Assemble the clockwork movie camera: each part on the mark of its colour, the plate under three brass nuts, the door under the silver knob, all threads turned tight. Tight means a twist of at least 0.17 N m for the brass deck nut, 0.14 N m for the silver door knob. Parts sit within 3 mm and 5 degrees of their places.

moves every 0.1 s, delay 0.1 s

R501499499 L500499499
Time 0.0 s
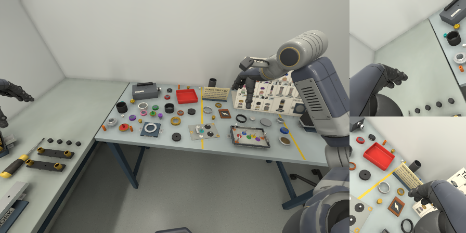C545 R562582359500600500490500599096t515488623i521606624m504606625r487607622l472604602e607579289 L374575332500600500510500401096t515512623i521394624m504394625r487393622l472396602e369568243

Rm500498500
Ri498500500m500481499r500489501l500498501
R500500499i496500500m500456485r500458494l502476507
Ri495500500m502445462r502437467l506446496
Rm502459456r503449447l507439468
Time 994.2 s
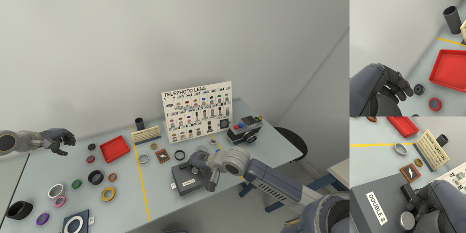C545 R521653316500600499422501563026t515520624i515577625m506544574r490540566l478539559e606607259 L387627331500600501494501400031t515476624i521431625m504430625r488430622l472428610e372581229

hold
R499499501500502500500t500492500i499517499
R499499501500504500500t500490500i499521498
R499499502501505500500i499523498
R498499502501505501500i499523498
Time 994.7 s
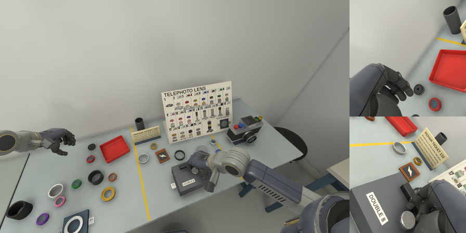C545 R521653316501600499425501566036t515511624i516579625m506544574r490540566l478539559e606608258 L387627331500600501494501400031t515476624i521431625m504430625r488430622l472428610e371581229

R498499503500504501500i498523497
R498500504500504500500i498523497
R498500505500505500500i498523496
R498500505500505500500i497524496
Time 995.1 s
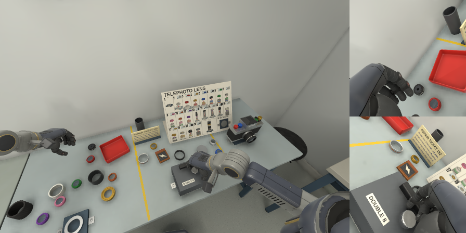C544 R521653316500600499428501570038t515510624i516582626m506544574r490540566l478539559e604610257 L387627332500600501494501400031t515476624i521431625m504430625r488430622l472428610e371582229

R498500505501505500500i497525496
hold
Ri496526495
hold
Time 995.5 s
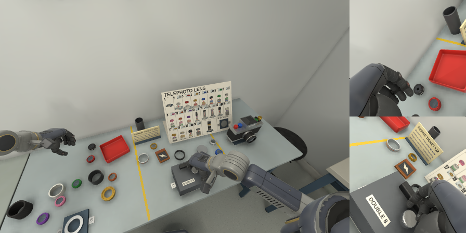C544 R520653316500600499431501572039t515509624i516583626m506544574r490540566l478539559e604611256 L387627332500600501494501400031t515476624i521431625m504430625r488430622l472428610e371582229

Ri495525494
R499501502500500500500i495526494
hold
R499500504i496525494
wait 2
R498499505i497523495
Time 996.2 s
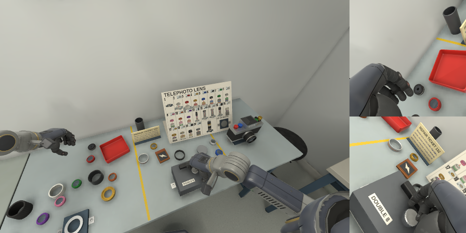C544 R521653315501600499430502571041t515509624i514587625m506544574r490540566l478539559e604610255 L387627332500600501494501400031t515476624i521431625m504430625r488430622l472428610e371582229

hold
Ri498522495
Ri498521495
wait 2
R498499506500498500500i498520495
R497499509500493500500
R496499511501489500500i498520496
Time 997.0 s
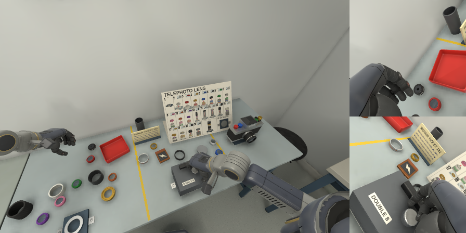C544 R521653315501600498426502568040t515509624i515585625m506544574r490540566l478539559e605609258 L387627332500600501494501400031t515476624i521431625m504430625r488430622l472428610e371582229

R500501499500504500500
R500501497i498524496
hold
Ri498516496
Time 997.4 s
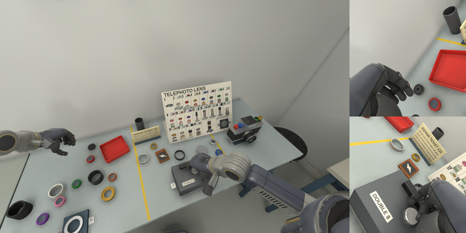C544 R522653314501600498428502570042t515510624i514590625m506544574r490540566l478539559e605609256 L387627332500600501494501400031t515476624i521431625m504430625r488430622l472428610e372582229

Ri499516497
Rt500490500i499525494
R498500503500503500500t500485500i500531491
R498500503500505500500
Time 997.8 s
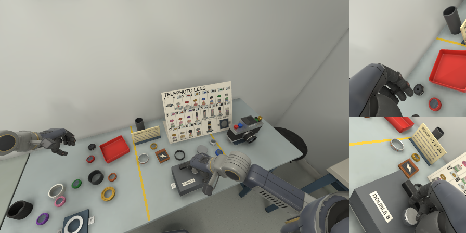C544 R521653314502600498429503571051t515501624i515591626m506544574r490540566l478539559e605609256 L387627332500600501494501400031t515476624i521431625m504430625r488430622l472428610e371582229

R497500504500505500500i500529491
R497500505501504501500i499527491
R497500506501504501500i499525491
R497500506500505500500i498524491
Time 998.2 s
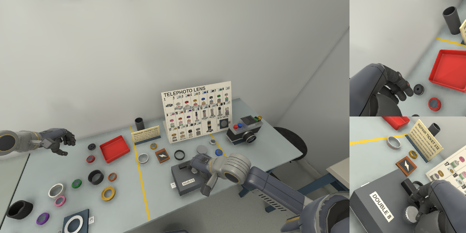C544 R521653314501600498433502575059t515494624i517594626m506544574r490540566l478539559e604611254 L387627332500600501494501400031t515476624i521431625m504430625r488430622l472428610e371582229

R497500506500505500500
R498500506501505500500
R499500507501505500500i497524492
R499500507i496523492
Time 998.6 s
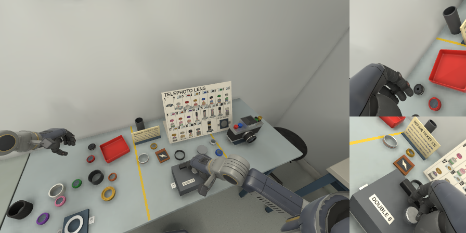C544 R521653314501600497438503578059t515494624i517592626m506544574r490540566l478539559e602613253 L387627332500600501494501400031t515476624i521431625m504430625r488430622l472428610e372582229

Ri495523493
Ri495522493
hold
R500501502500500500500i495521493
hold
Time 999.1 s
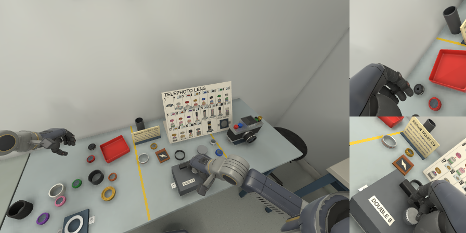C544 R521653313501600497438503578058t515494624i516592626m506544574r490540566l478539559e602613253 L387627332500600501494501400031t515476624i521431625m504430625r488430622l472428610e372582229

R500500503
Ri496517495
hold
Ri497515496
Ri497514496
Ri497513496
R501499504i498513497
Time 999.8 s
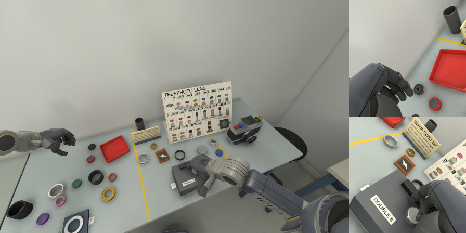C545 R521653312501600497437503578059t515494624i515593626m506544574r490540566l478539559e603612253 L387627331500600501494501400031t515476624i521431625m504430625r488430622l472428610e372581229

Ri498512497
hold
Ri498511497
hold
R500499503501500500500
R500499502500494500500
R501499500500486500500i498511497
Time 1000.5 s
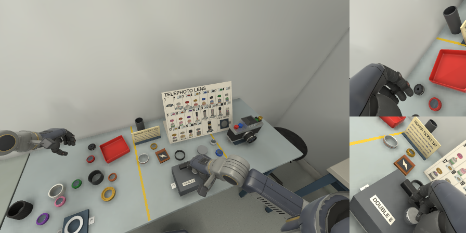C545 R521653313501600497436503577059t515494624i515593626m506544574r490540566l478539559e603612253 L387627331500600501494501400031t515476624i521431625m504430625r488430622l472428610e372581229

R500500500501482501500i499510498
R500500500500505500500
Ri500506499
Ri499505499
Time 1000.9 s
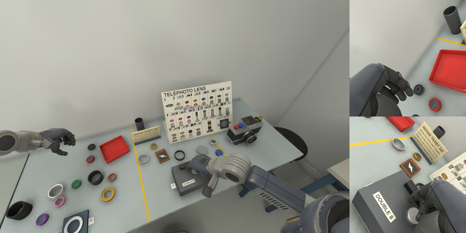C545 R521653312502600496432504573061t515494624i516596626m506544574r490540566l478539559e605610254 L387627331500600501493501400031t515476624i521431625m504430625r488430622l472428610e372581228

hold
hold
R501500502500509500500i498505498
R501500501500517500500
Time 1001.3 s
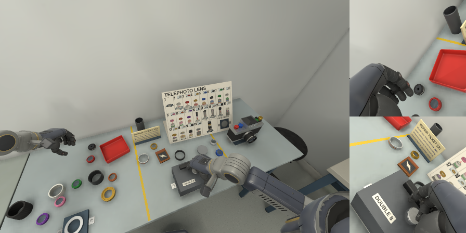C545 R521653312501600496436504577060t515494624i516595627m506544574r490540566l478539559e603612253 L387627331500600500494500400031t515476624i521431625m504430625r488430622l472428610e372581228

R502500501501520500500i497506498
R502500502501520500500
R501500502500520500500
R501500502500519500500e484514498
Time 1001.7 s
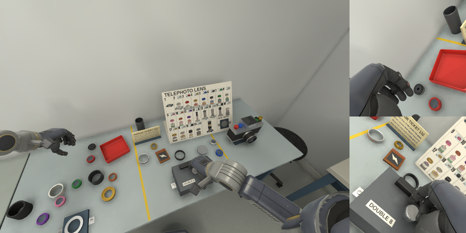C545 R521653312500600496460503592059t515494624i515593627m506544574r490540566l478539559e597619249 L387627331500600501494501400031t515476624i521431625m504430625r488430622l472428610e372581229

R502500502500512500500
R502500502500505499500i498508498
hold
hold
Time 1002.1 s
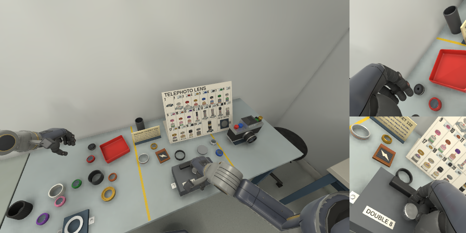C545 R521652312500600496470504595059t515494624i515592627m506544574r490540566l478539559e594620249 L387627331500600501494501400031t515476624i521431625m504430625r488430622l472428610e372581229

Rt500505500i499502499
R502500501t500506500i499501499
R501500500t500506500i500500499
R501500499t500506500i500505499
Rt500506500
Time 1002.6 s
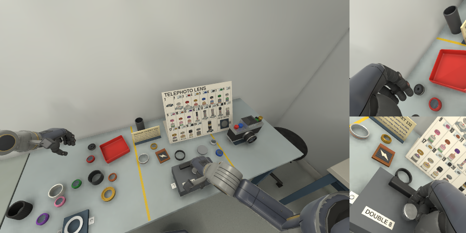C545 R521652312500600496470504595051t515501624i515590626m506544574r490540566l478539559e594620249 L387627331500600500494500400031t515476624i521431625m504430625r488430622l472428610e372581228

Rt500506500
Rt500505500
Rt500505500
R501500499t500505500
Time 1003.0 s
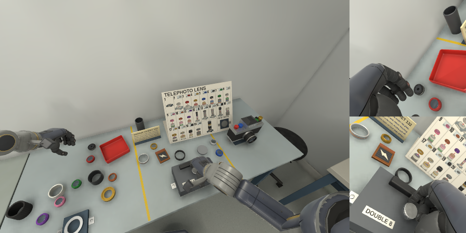C545 R521652312500600496470504595045t515508624i515592626m506544574r490540566l478539559e594620249 L387627331500600501494501400031t515476624i521431625m504430625r488430622l472428610e372581228

Rt500504500
Rt500504500
Rt500503500
Rt500503500
Rt500503500
hold
